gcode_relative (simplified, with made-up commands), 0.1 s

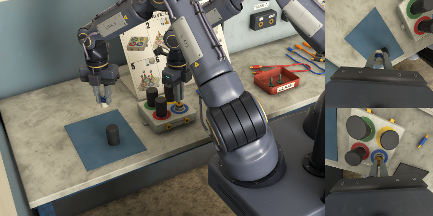R 487 108 90, 0 0 -100, 37 -93 0, 7. L 538 352 141, 0 0 -100, -71 -70 0, 23. Base. Camera -525 679 860, 73 -37 -57, -48 -88 -5

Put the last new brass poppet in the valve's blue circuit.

T1 G91 G1 X0.3 Y0.4 Z-0.2 A0.0 B0.0 C0.0 S0.0
T2 G91 G1 X0.0 Y0.0 Z0.0 A0.0 B0.0 C0.0 S0.0
